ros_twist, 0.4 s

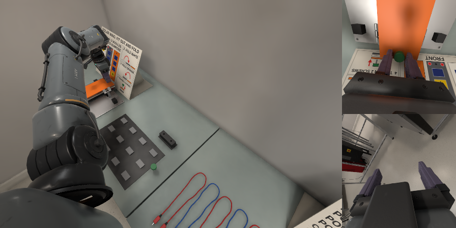R -417 -257 949, -78 -20 -59, 15 86 -49, 94. L 52 890 876, 0 0 -100, -34 94 -1, 33. Base. Head 72 52. Camera 184 71 1462, 20 59 -78, 95 -32 0

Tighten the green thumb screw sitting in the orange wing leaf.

right_twist: {linear: {x: 0.000, y: 0.000, z: 0.000}, angular: {x: 0.00, y: 0.00, z: 0.00}}
right_gripper: {position: 0.094}
left_twist: {linear: {x: -0.001, y: 0.001, z: 0.000}, angular: {x: 0.01, y: 0.00, z: 0.01}}
left_gripper: {position: 0.016}
cmd_vel: {linear: {x: 0.000, y: 0.000}, angular: {z: 0.000}}
head: {pan: 0.00, tilt: 0.00}
